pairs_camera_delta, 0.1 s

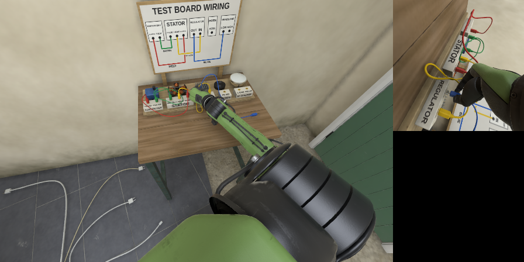R 21 -200 808, 21 -55 81, -97 -21 11, 0, tips 13 36 125, 17 57 127, 7 45 63, -10 43 56. Base. Camera 613, 0 -59 -81

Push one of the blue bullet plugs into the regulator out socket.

position x=+1 y=+3 z=+4 rotation rx=+0.3 ry=-0.3 rz=-0.4 thumb thumb_x=+5 thumb_y=+31 thumb_z=-14 index index_x=+5 index_y=-34 index_z=-17 middle middle_x=+0 middle_y=+0 middle_z=+0 ring ring_x=+0 ring_y=+0 ring_z=+0 | base forward=+0 left=+0 turn_left=+0.0
